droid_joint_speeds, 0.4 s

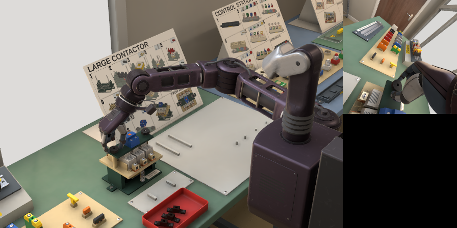R joints 97 12 -91 74 104 -57 -14, 540 114 132, -1 -1 -100, 29 96 -1, 16, tips 13 19 104, 13 59 105, 5 36 57, -8 33 51, -18 33 46. Torso joints 606. Base. Camera -394 896 979, 58 -63 -52, -74 -67 -1

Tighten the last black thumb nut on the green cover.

[-0.07, -0.14, 0.13, -0.41, 0.34, -0.36, -0.90, 1.00, 0.000, 0.012, -0.001, 0.002, -0.008, -0.002, 0.000, 0.000, 0.006, 0.000, 0.000, 0.004, 0.000, 0.000, 0.005, 0.001, 0.000, 0.000, 0.000]
